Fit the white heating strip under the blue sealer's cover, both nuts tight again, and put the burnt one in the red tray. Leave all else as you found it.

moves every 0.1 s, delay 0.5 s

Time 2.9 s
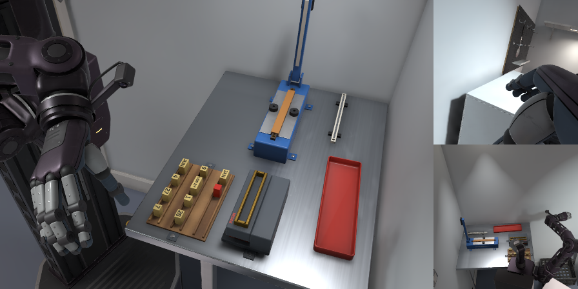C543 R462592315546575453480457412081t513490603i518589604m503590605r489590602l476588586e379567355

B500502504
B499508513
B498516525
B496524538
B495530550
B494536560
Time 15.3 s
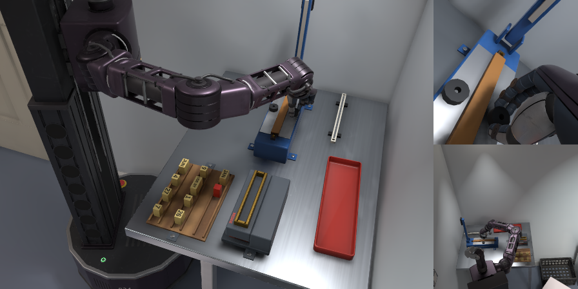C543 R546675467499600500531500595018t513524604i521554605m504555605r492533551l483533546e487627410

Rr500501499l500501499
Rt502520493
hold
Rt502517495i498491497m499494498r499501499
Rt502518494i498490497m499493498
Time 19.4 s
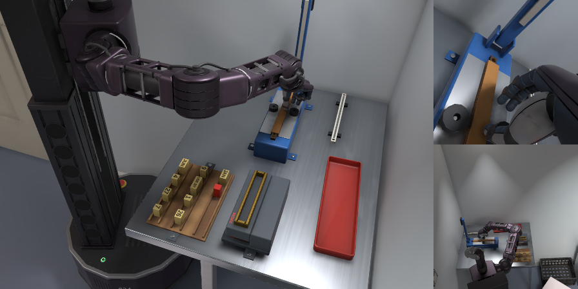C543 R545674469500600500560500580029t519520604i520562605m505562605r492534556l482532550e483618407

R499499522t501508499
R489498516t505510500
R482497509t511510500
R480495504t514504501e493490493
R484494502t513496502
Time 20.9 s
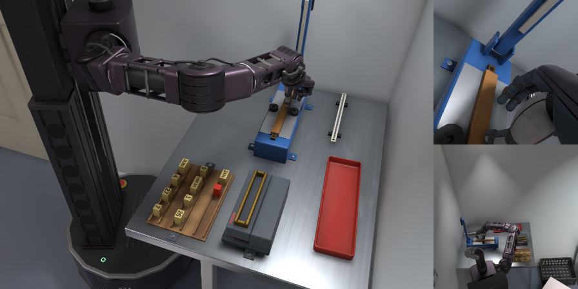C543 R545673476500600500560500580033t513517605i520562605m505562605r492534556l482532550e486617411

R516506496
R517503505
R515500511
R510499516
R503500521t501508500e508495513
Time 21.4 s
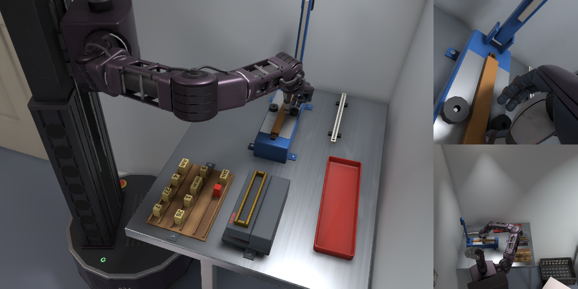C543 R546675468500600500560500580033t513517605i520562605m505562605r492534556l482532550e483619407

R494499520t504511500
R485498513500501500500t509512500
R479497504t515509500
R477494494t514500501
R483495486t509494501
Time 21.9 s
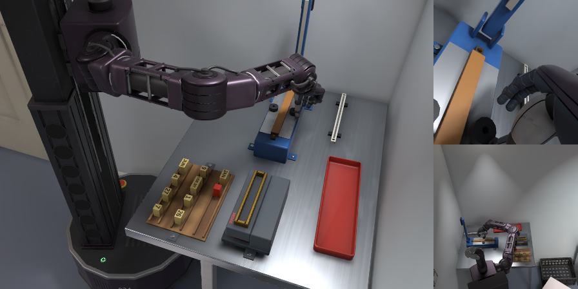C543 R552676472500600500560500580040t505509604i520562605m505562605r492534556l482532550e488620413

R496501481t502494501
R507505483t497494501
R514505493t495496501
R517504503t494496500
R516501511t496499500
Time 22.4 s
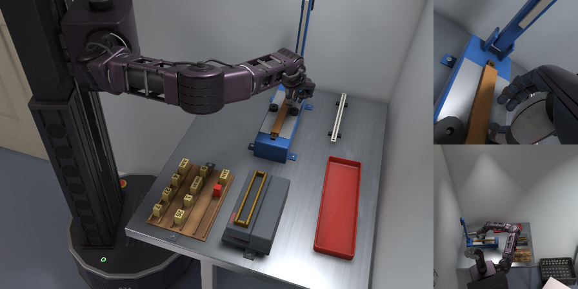C543 R544673472500600500561500579027t517523604i520562605m505562605r492534556l482532550e484617409

R511499517t497503499
R503499521t499507500e508495513
R494499520t503510500
R485498513t509512500
R479496504t515509501
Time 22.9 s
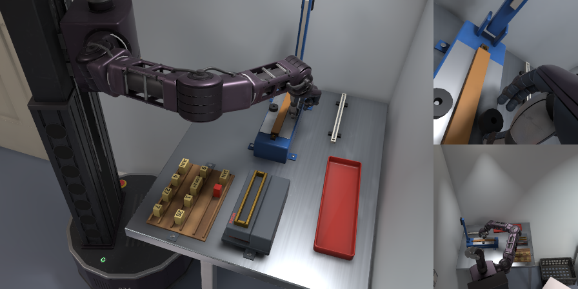C543 R550676468499600500561501579038t513511605i520562605m505562605r492534556l482532550e485620409

R476494495t516501501
R482495486t512494502
R496501479t505494501
R508505483t498495501
R515505494t495496500
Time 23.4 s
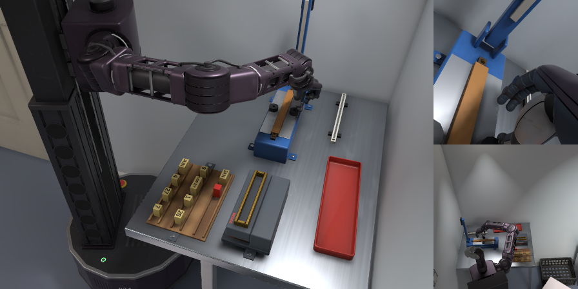C543 R548675475500600500560500580023t507526602i520562605m505562605r492534556l482532550e487618412

R517504504t493495500
R516501511t495499500
R511499516t495504500e510497515
R503499521t498508500
R494499520t502511500
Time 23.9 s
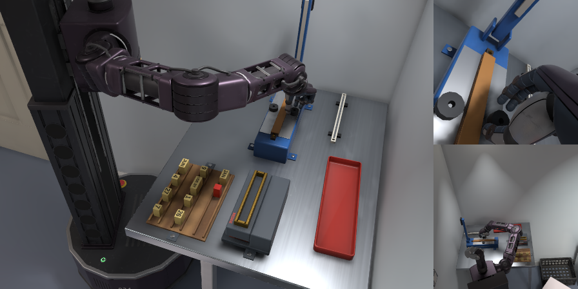C543 R547675468499600500561500579033t516517605i520562605m505562605r492534556l482532550e484620408

R485498513t508512500
R481497507t514510501
R481495504t517501501
R487495502t513494502
Rt504494501
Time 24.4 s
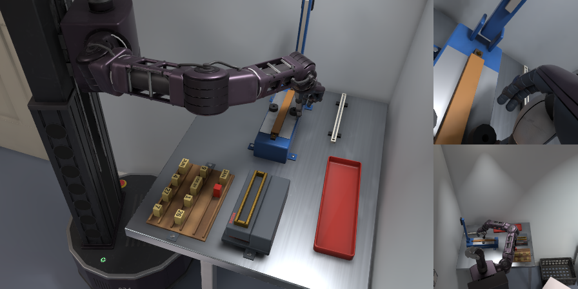C543 R552675474500600500561500579037t500512603i520562605m505562605r492534556l482532550e488619414

R499498502t498495501
Rt496496500
hold
hold
R499500501
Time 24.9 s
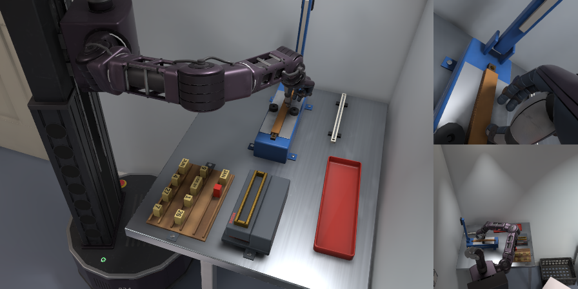C543 R545673476500600500561500579029t517521604i520562605m505562605r492534556l482532550e486616411

R497499497
R492498489
R493499482
R501504480
R510507486
R516505496
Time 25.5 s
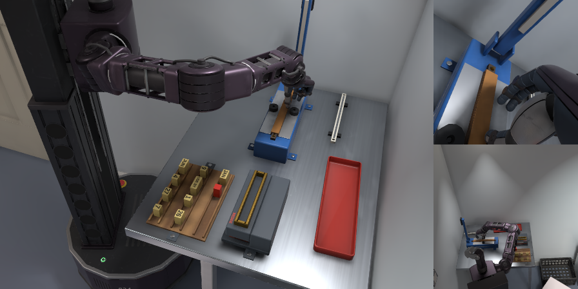C543 R545673476500600500561500579033t513517604i520562605m505562605r492534556l482532550e485616411

R517502505e510503512
R515501511e511499515
R511500516
R503500521t501508500
R494499520t504511500
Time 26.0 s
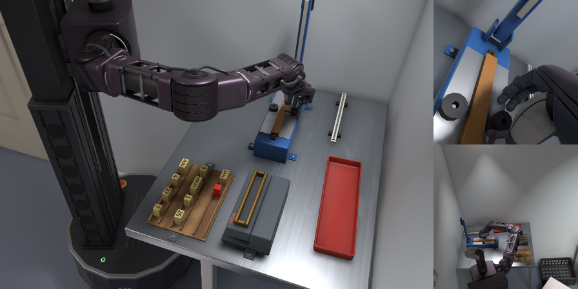C543 R546675468499600500561500579033t513517604i520562605m505562605r492534556l482532550e484619408

R485498513t509512501
R478497504t515509501
R477495493t511500501
R482494487t505497500
R489497486t501494501
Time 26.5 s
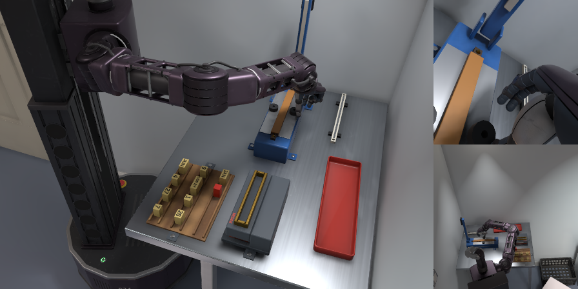C543 R552675473500600500561500579039t503511603i520562605m505562605r492534556l482532550e488619414

R497500488t497494500
R504503489t496496500
R507503492t497505500i500495500m501491500
R505503496t499505500
Ri500495500m500496500
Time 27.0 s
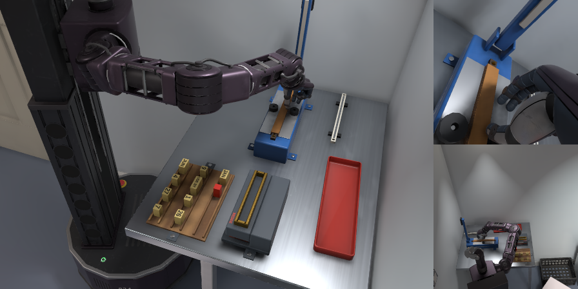C543 R543673472500600500561500579028t517522604i520562605m505562605r492534556l482532550e483616407

R499501501t500502500i500495500m500501500
Rt500506498i500497499m500497499r500500499
Rt501513496i499495498m500493497r500500497l501501498
hold
Rt501512497i499495499m499493498
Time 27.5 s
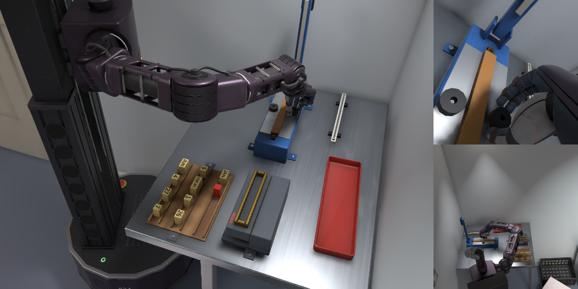C543 R545675467499600500561500579023t513521605i520558605m506556605r492534556l482532550e483619406

R499497501r500500498l500500498
R499495501r500500498
R499492501t500511497r500500498l500500498
R499491501
R499489501r500500498l500501498e498493500
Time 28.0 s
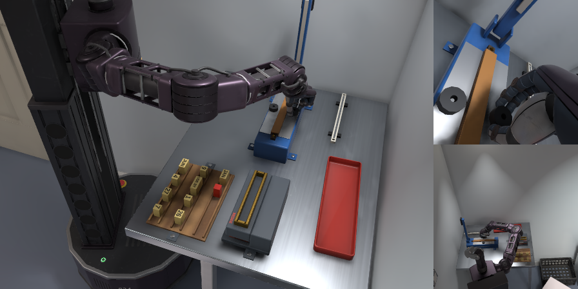C543 R545675467500600500561500579020t513523604i520555605m506556605r492534553l482533548e483619406

R500488501e498491501
R503488500e499495501
R507490498m500493497r500501498l500501498
R519494493500501500500
R530500488500502500500
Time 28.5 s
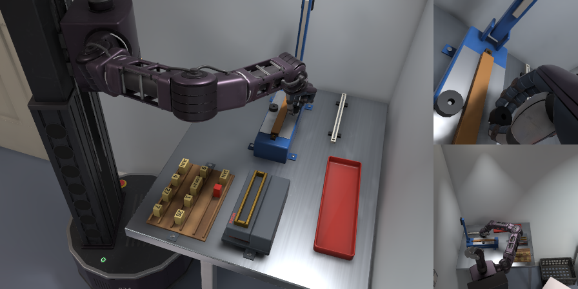C543 R545672467500600500561500579019t513524604i520555605m505556605r492534551l482533546e482617406

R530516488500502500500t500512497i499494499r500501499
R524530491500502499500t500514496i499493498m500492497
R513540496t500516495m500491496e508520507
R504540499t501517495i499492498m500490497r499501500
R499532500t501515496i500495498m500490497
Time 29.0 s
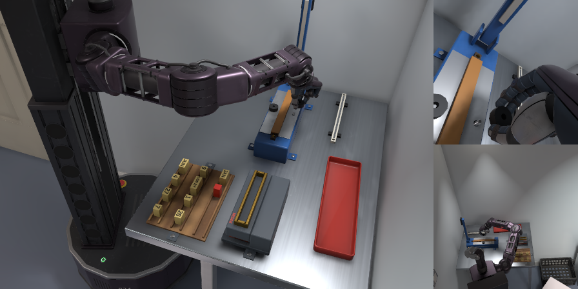C543 R551668465499600500562500579019t513523604i520555605m505556605r492535548l482535543e485618409

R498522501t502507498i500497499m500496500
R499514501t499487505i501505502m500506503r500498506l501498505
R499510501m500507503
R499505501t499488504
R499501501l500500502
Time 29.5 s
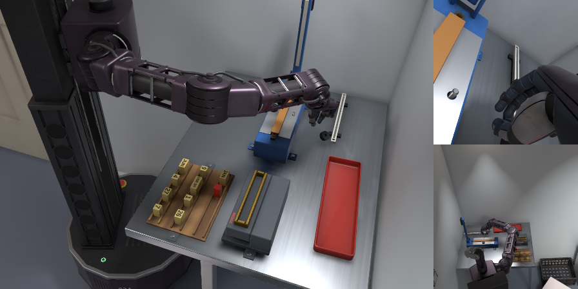C543 R560684462500600500563500578000t513537600i519548603m505547602r492536547l482535543e489628413

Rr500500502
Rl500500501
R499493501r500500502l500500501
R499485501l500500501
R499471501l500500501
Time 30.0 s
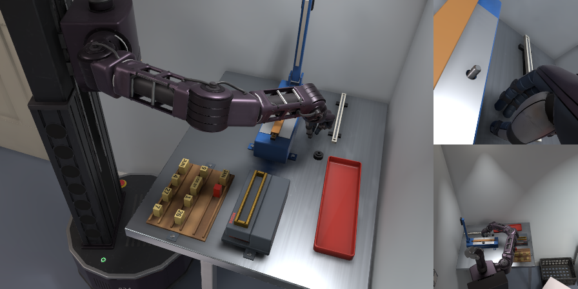C543 R560690462500600500563500577014t512526605i520553605m505553605r491534553l482533547e489630413

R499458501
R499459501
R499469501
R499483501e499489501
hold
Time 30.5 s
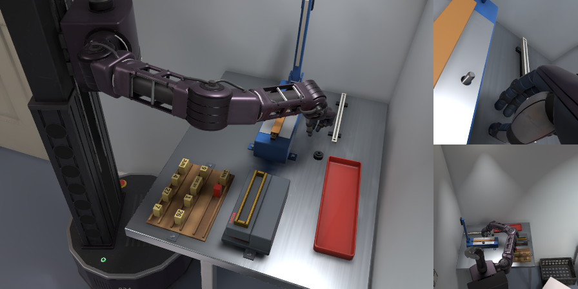C543 R560687462500600500563500577015t513525605i520553605m505553605r491534555l482533549e489629413

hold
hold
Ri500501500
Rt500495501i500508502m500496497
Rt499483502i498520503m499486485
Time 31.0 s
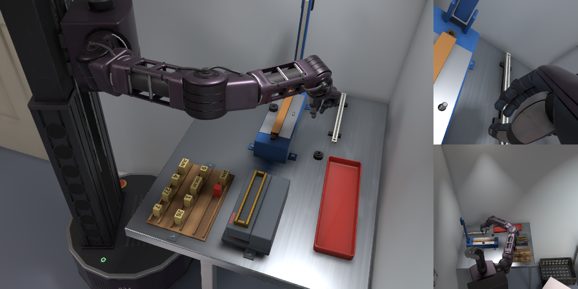C543 R560671462500600500563500577015t513525605i520553605m505553605r491534555l482533549e488621412

Rt500474501i496529500m499484471
Rt501473498i496526497m500490466
Rt501479496i495517495m501497474
hold
Rm501500494
Ri499503499
hold
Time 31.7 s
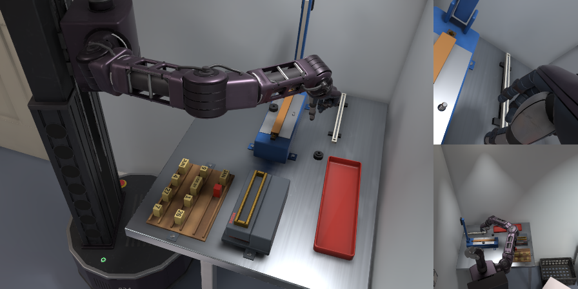C543 R560671462500600500563500577039t512506607i517577607m504537583r491534555l482533549e488621412

hold
hold
hold
R499497501
R499495500t500509502i500495502
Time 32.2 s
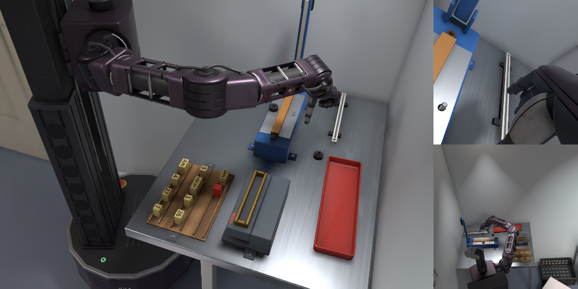C543 R560671462500600500563500577059t513490603i513587605m505537562r491534555l482533549e488621412

R499491497498497496500t500518501i500488501
R499489492496493491500t500516501
R498491483492485482500t500512500i500489500
R497496474489478475500t500507500i500488500
R496501469487475471500t500508500i500488500
R497507468487475470500t500508500i500496500
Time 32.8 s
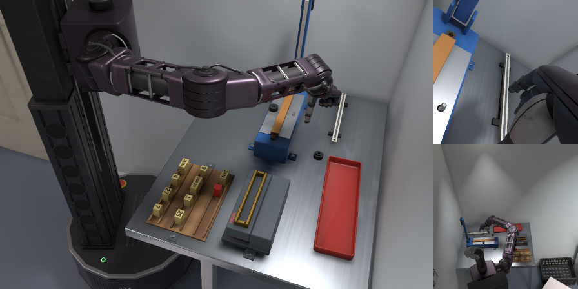C543 R560670461501600500563500578055t513494604i513586605m506537562r491534555l482533549e487620412

R497519473488479474500t500503500i500497500e479522477
R498531479491484480500t500498500e484524484
R499532489494490489500t500505499i500490499m500500499r500500499e492520492
R499524497t500499500i500499500m500499500r501500500e498512498
R499512501t500509499i500493499m500500499r500500499
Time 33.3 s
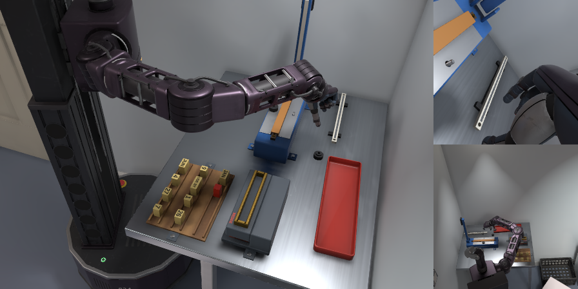C543 R560668449540591491533495594027t513512604i513566605m506537562r491534555l482533549e477625399

Rt500499500i500503500m500500501r500500501
hold
hold
R500511502
R500522502
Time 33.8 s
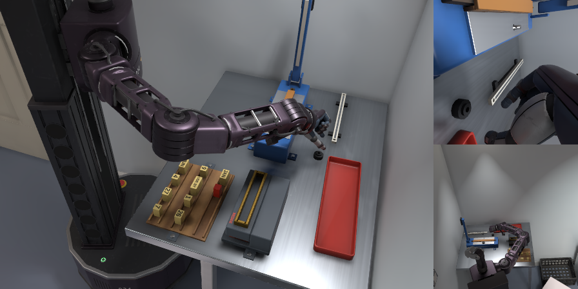C543 R561680442563578492513500599021t513516604i513561605m506536562r492534555l482533549e473633395

R500524502
R500517501
R499511501
R499507501t500505500i500495500
R499504501t500501500i500498500
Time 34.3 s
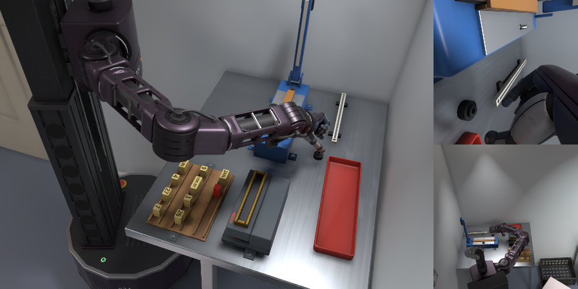C543 R561684442562578492513500599022t513516604i513563605m506537563r492534556l482533550e474635396

R499503501t500506500i500495500m500500499r500500499
Rt500504500i500496500m499500500
hold
Rt500503500i500496500
Rt500503500i500496500
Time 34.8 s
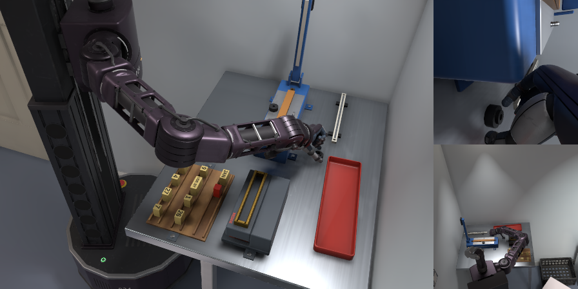C543 R561691442562578492513500599019t513517604i513561605m506537563r492534556l482533550e474639396

Rt500501500i500499500
Rt500505499i500495499m501500498r500500499l501500499
Rt501506498i501494498m501500497r500500497l501500498
R499495501t501508498i501492498
R499487501i501492498m500500497l500500498
R499478501r500500498l500500498
R499471501t500508498m500500497r500500498
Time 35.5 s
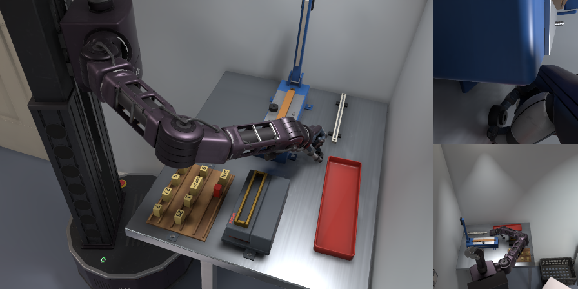C543 R561692442562578492513500599013t513521604i513557606m505537562r492534555l482533550e474639396

R499467501r500500498l500501498e498484497
R499465501i501492498m500500497r500500498e497482498
R499465502501500500500r500500498l500501498e497484498
R498466503501500501500t501509498m500500498r500501498e498486499
R492471511501501506500i501491498m500501498l500501498
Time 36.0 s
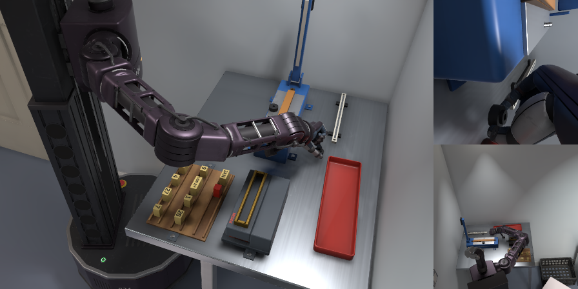C543 R561686442562578492513500599011t513522604i513556605m506537558r492534552l482533546e473635396

R483480525503502513500
R476489536504502518500r500501499
R472495542505502521500
R470497544505502523500t501510498e514487515
R470498544505502524500r499501499e515488517
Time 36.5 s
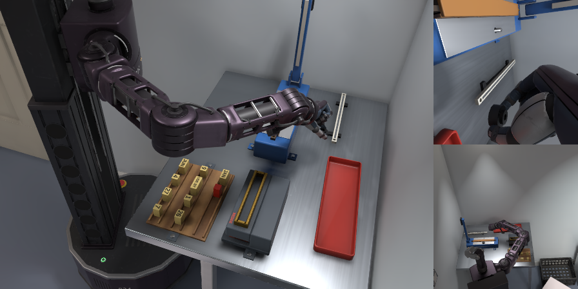C543 R560669443561579492513499599011t513523604i513556605m506537554r492534549l482534544e473627395

R469498545506502524500e515489518
R470499544506503523500e515494518
R470500544505503523500e515496519
R470500544505502523500
R470500545506502524500
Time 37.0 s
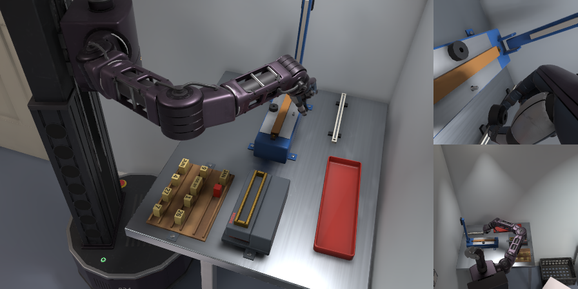C543 R546665462530595497517498598011t513523604i513556605m506538553r492535547l482535543e479620402

R470500544506502523500
R470500544506502523500
R469500544506503523500e515506523
R469502544506503523500e513509521
R470503543505502523500e512512521
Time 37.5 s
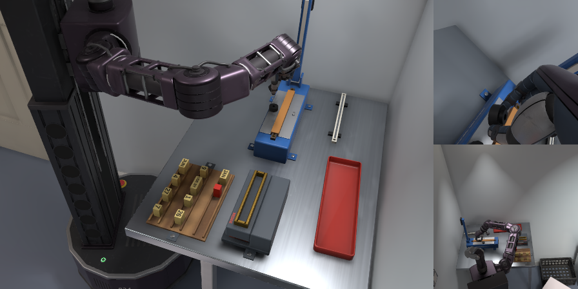C543 R529665485489599506523497597011t513523604i513556605m506538553r491536547l482535543e487618412

R475509536504502519500
R484519524503502512500e507525511
R492528511502501506500e504529505
R496533504
R499533501
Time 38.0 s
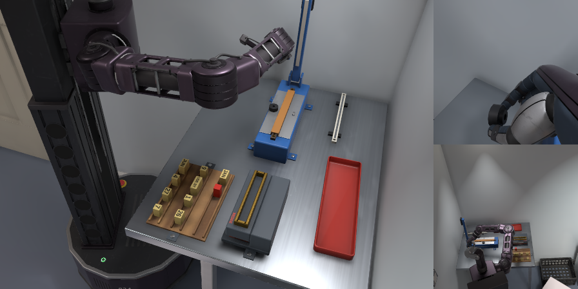C543 R512665507450585516528499596011t513523604i513556605m506538553r491536547l482535543e494623424

R500534501
R499531501
R499525501
R499517500
R499509500
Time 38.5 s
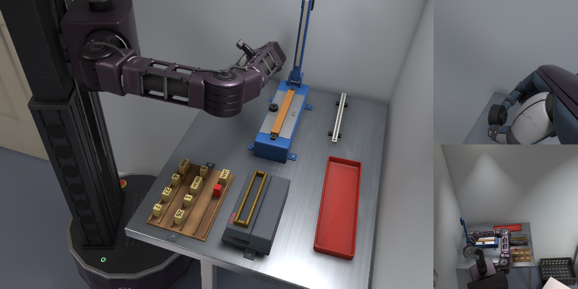C543 R506677516437575520530500595011t513523604i513556605m506538553r491536547l482535543e496635427

R499503501
hold
hold
hold
R499500501t500505499i501495499
